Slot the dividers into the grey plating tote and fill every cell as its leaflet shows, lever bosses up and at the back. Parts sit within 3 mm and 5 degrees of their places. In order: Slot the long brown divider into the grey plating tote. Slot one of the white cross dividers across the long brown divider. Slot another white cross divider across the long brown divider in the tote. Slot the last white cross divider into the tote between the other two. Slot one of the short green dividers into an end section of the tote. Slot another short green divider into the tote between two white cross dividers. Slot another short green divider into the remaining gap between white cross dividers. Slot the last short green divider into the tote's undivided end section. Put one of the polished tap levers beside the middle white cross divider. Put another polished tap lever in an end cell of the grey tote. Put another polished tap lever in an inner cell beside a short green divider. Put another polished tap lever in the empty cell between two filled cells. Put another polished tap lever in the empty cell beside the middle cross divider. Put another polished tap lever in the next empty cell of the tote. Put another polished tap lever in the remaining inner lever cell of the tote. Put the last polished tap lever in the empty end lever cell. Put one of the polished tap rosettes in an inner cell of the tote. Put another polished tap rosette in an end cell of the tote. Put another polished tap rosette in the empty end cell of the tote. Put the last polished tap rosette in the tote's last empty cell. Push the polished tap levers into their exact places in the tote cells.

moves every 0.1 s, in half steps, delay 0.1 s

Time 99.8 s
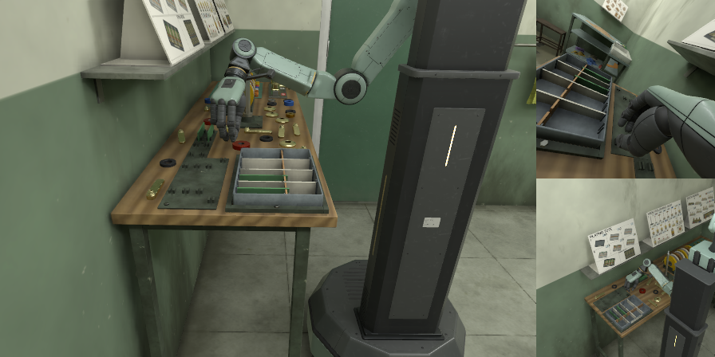C525 R474583501498599483466484407014t519540648i530573650m509573650r487548579e564554537

R453504621506556498500
R453508618507566499500
R456512613507574499500
R458514606507576496500
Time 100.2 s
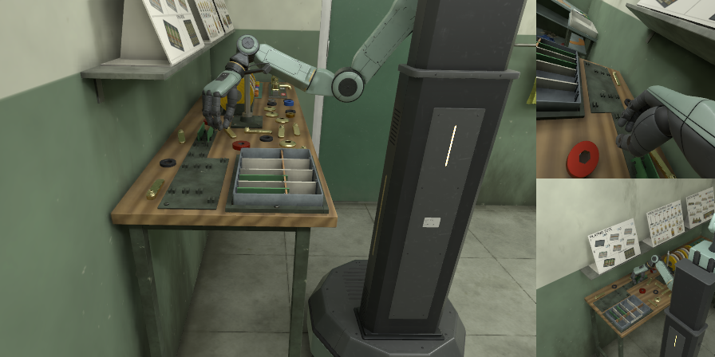C525 R464584528495599488431487429014t519540648i530573650m509573650r487548579e565555545

R461514593509572498500
R466516578507566499500
R473514562507556499500
R479510549507544499500
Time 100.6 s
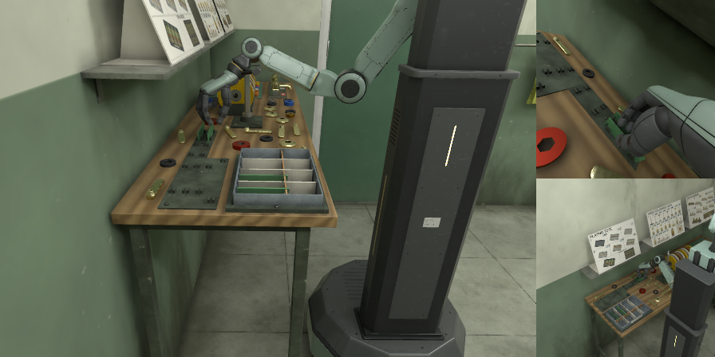C525 R455587549493600495404492475014t519540648i530573650m509573650r487548579e568556546

R484506534506530500500
R490504519504518502500
R495502507504508502500
hold
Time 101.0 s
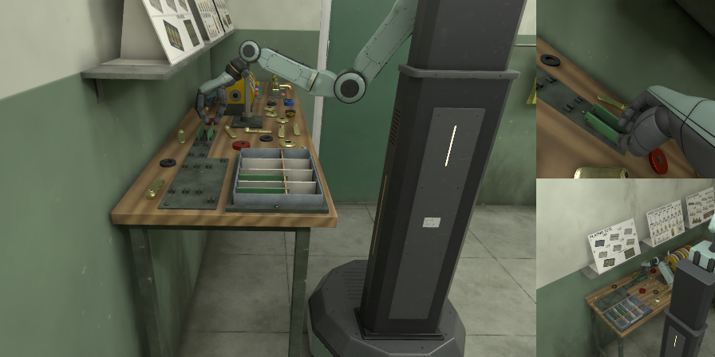C525 R452588558493600499400493499014t519540648i530573650m509573650r487548579e567556546

hold
R500500500500500500500
hold
R500508500
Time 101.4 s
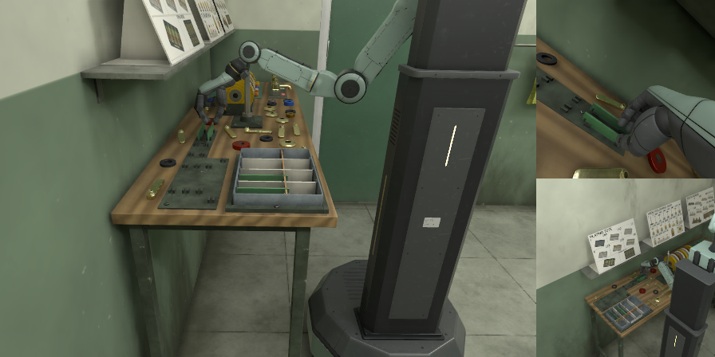C525 R452589558493600500400493500014t519540648i530573650m509573650r487548579e567556546

R500520500
R501524502
R501520502
R501514502
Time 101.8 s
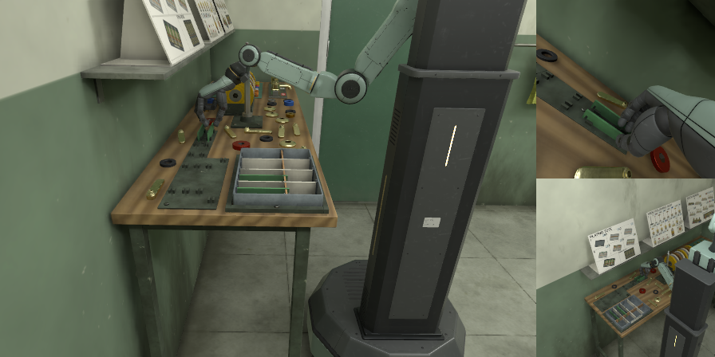C525 R452592559493600500400493500014t519540648i530573650m509573650r487548579e568556546

R500508500
R500506500
hold
Rm499500501
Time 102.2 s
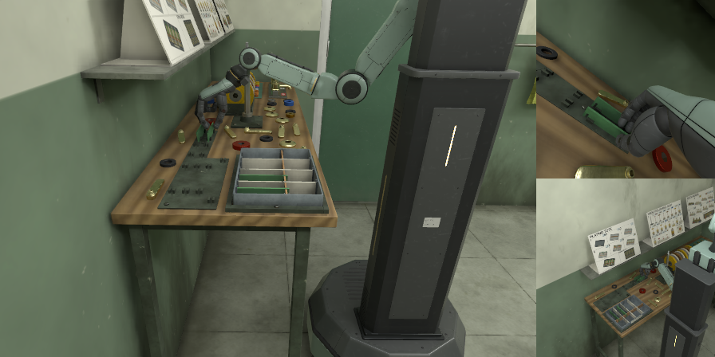C525 R452594559492600500400492500014t519540648i530573650m509572649r487548579e568557546

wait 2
Rt500503500i500497500m500497500
Ri500496500m500495500
Rt500504500
Rt500503500i500496500m500495500
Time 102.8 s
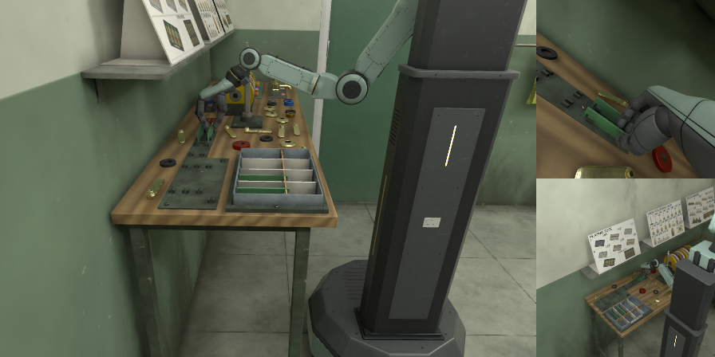C525 R452593559492600500400492500009t520542648i530570650m508569650r487548579e569557546

Rt500503500i500496500m500496500
Rt500503500i500496500m500496500
Rt500499500i500496500m500501500
Rt500501500i500499500m500499500
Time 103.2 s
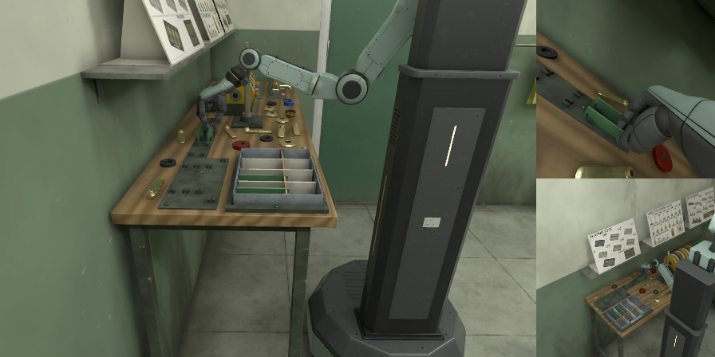C525 R452594559492600500400492500002t520544649i530566650m508565650r487548579e569557546

Rt501509498i499497499m500495498r500500499
Rt502517494i499494497m499492496r500500496
Rt502520492i498492496m499491495
Rt502519493m499491495r500500496
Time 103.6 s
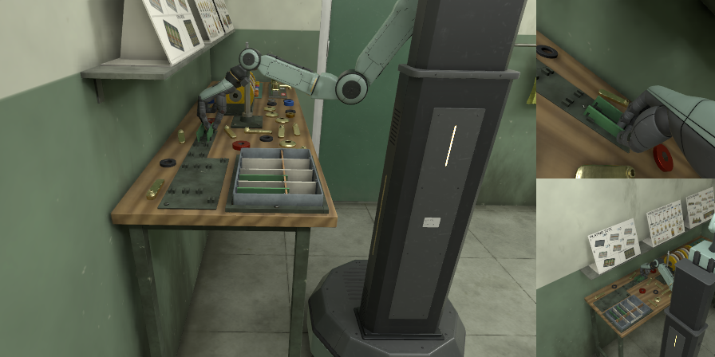C525 R452594559493600500400493500000t520546648i530564650m508564650r487549578e568557546

Rt502519493i498491497m500490495r500500497
Rr500500497
Rr500501497
hold
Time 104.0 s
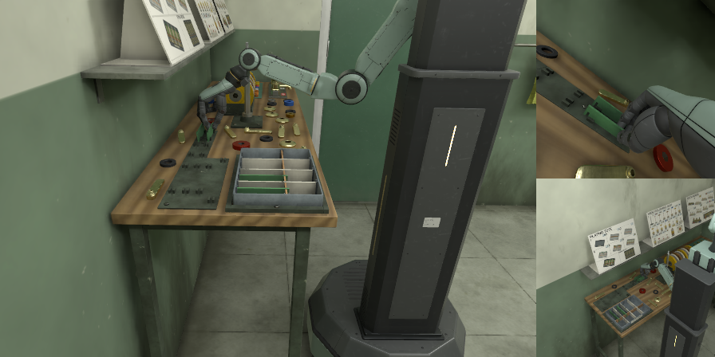C525 R452594559493600500400493500000t520546648i530564650m509564649r487549573e568557546

R500498500r500501497
R500482500
R502462499r500501497
R511444488499492498500
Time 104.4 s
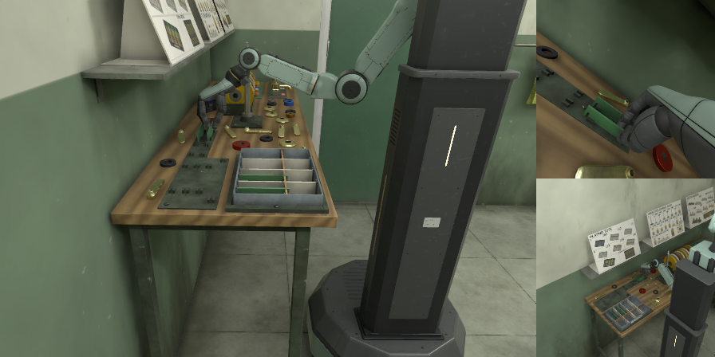C525 R452593559493600500400493500000t520546648i530564650m509564649r487550570e568556546

R522436471498480494500
R539438447495466491500r499501499
R555446425493452488500
R560452416493444485500
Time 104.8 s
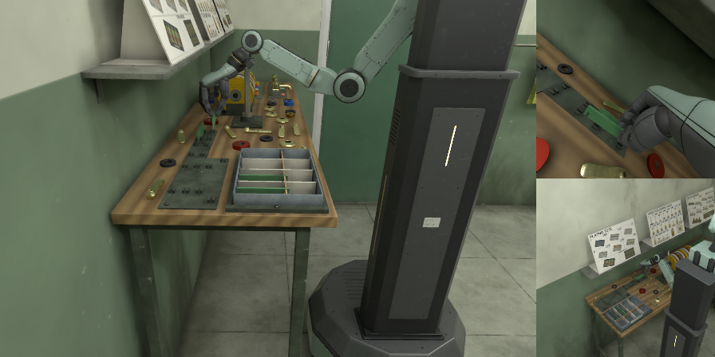C525 R457580552496600498401496486000t520546648i530564650m509564649r487551568e567556546

R561452414493440485500
R561454414493440485500
R560458413491442484500
R558466407491442486500
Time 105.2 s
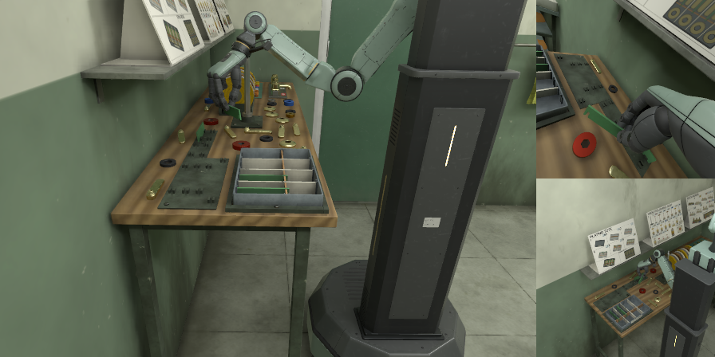C525 R471570533507600494416503446000t520546648i530564650m509564649r486551567e563554544

R557476400492440491500
R554492390493440495500
R550510382493442501500
R543530380492446506500
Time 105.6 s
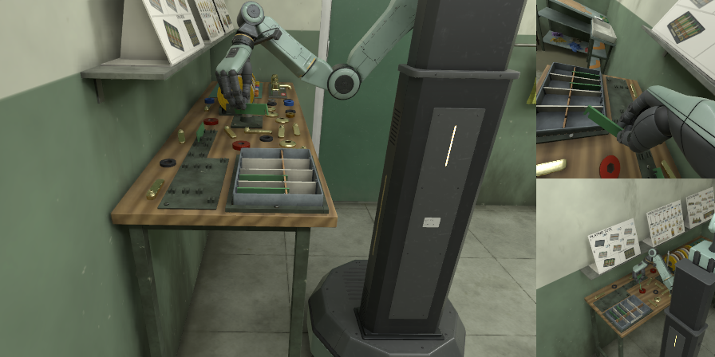C525 R483564512515599495448504415000t520546648i530564650m509564649r486551567e559552538

R534546382492450512500
R525554393493458514500
R518558409494466515500
R512552427493474514500
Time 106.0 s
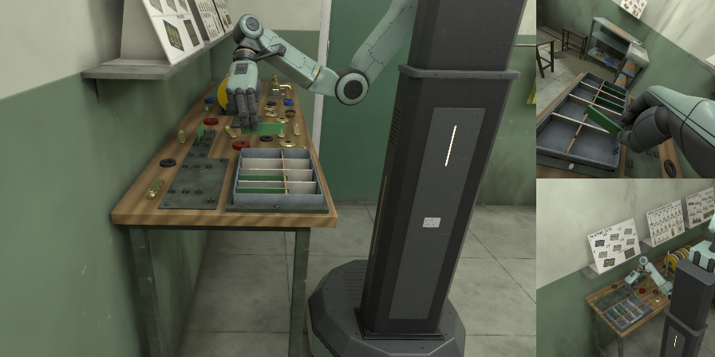C525 R490573487509600496483498402000t520546648i530564650m509564649r486551567e563554528

R509542443493480511500
R506530461495488509500
R503518476498492507500
R503508487
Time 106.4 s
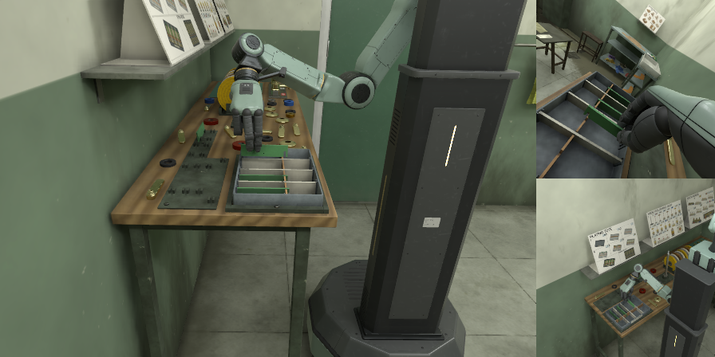C525 R492582474502600494498494400000t520546648i530564650m509564649r486551567e566555524

hold
hold
hold
R498502504496498498500
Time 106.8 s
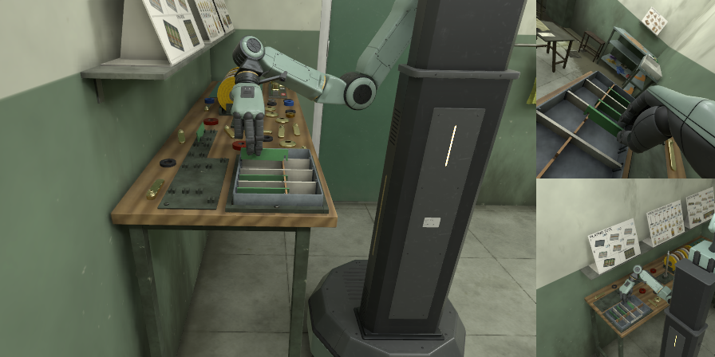C525 R492583472500600494501494400000t520546648i530564650m509564649r486551567e566555523

R498506507493496498500
R498506504
R498508501499498498500
R502510499
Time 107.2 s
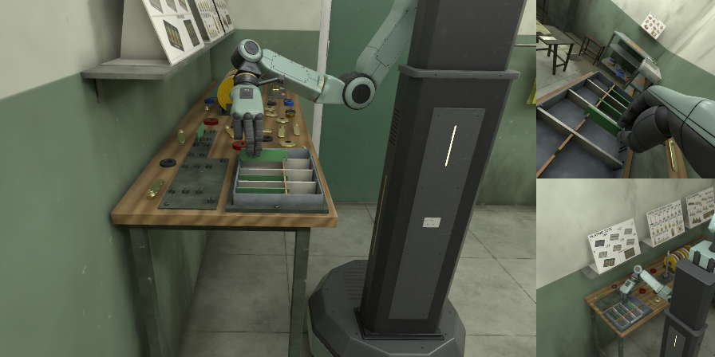C525 R492584473501600490502490400000t520546648i530564650m509564649r486551567e566555524

R502512499
R500512500
R498512501
R498508501
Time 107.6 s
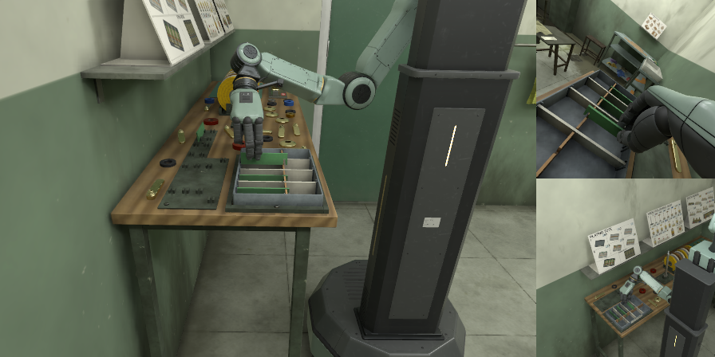C525 R492587472502600490503490401000t520546648i530564650m509564649r486551567e566555524

hold
hold
hold
R500504500
R500510500
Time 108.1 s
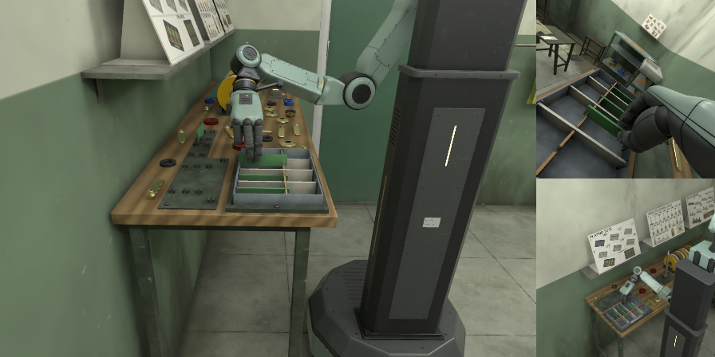C525 R491588473501600490503490401000t520546648i530564650m509564649r486551567e566555524

R499512498
R499510498
R500510500
R501512502
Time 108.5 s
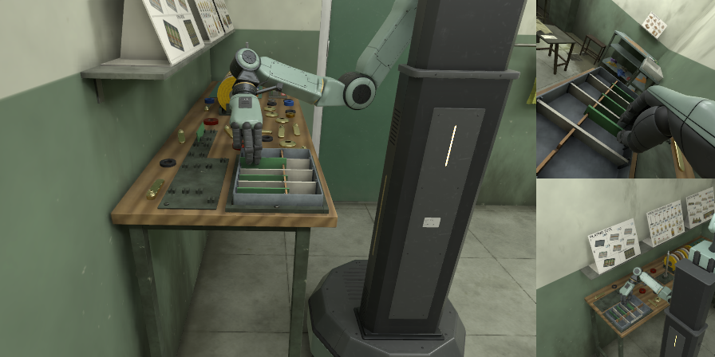C525 R491590472502600490503490401000t520546648i530564650m509564649r486551567e566555524

R501512502
R500510500
R500510500
R500510500
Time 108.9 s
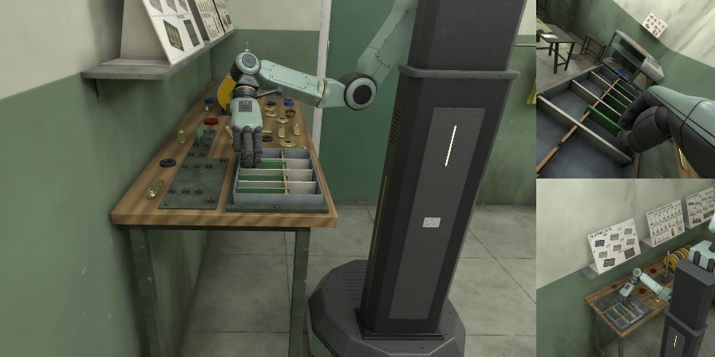C525 R491593473502600490503490401000t520546648i530564650m509564649r486551567e567556525

R500508500
R500504500
hold
hold
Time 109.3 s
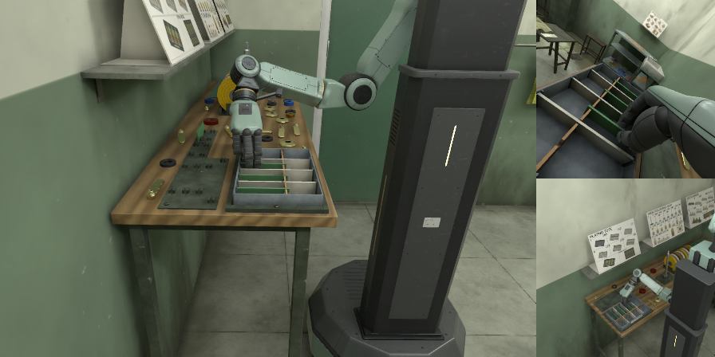C525 R491594473501600490503490401000t520546648i530564650m509564649r486551567e567556525

Rt502515495i499494497m498492496
Rt501506498i500498499m499497499
Rt500499500i500501500m501500500
Rm501501500
hold
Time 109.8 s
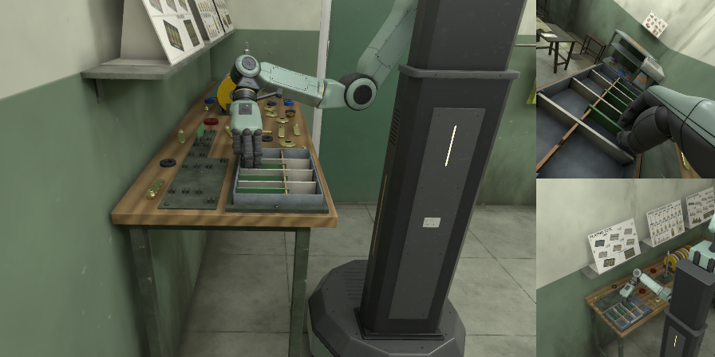C525 R491594473501600490503490401001t520544648i531565650m509564650r486551567e567556525

Rt500500499i500501500m500501500
Rt500498500i500503500m500503500
Rt500494500i500507500m500508499r500499503
Ri500506500m499507499r501498507
